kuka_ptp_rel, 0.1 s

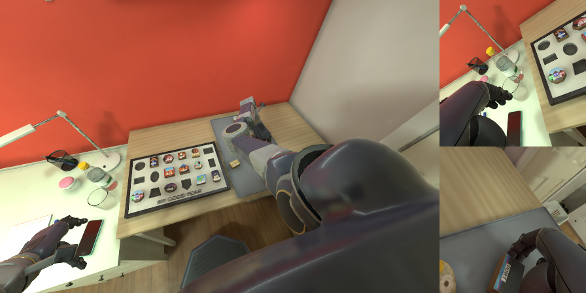R joints 14 63 72 29 -94 -96 124, 438 -514 25, -2 0 -100, -96 -28 2, 51, tips 15 11 125, 24 77 125, 7 78 126, -10 40 66, -21 39 59. L joints 107 62 -99 141 46 -75 33, 330 272 186, 0 0 -100, -100 0 0, 96, tips 15 12 123, 21 -106 124, 4 -106 125, -13 -107 122, -28 -104 102. Torso joints 638. Base. Head -31 52. Camera 98 -38 673, 53 -31 -79, -51 -86 0

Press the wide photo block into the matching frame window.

R: PTP_REL {A1 -1.14, A2 0.37, A3 -0.42, A4 2.34, A5 0.01, A6 -0.73, A7 -2.01}
R: GRIP(35.8)
R: SET_thumb({thumb_x 1.0, thumb_y 16.8, thumb_z -1.9})
R: SET_index({index_x -0.9, index_y -8.9, index_z -1.0})
R: SET_middle({middle_x -1.0, middle_y -6.0, middle_z -1.9})
R: SET_ring({ring_x 0.0, ring_y 0.1, ring_z -1.0})
R: SET_little({little_x -0.3, little_y 0.0, little_z -1.1})
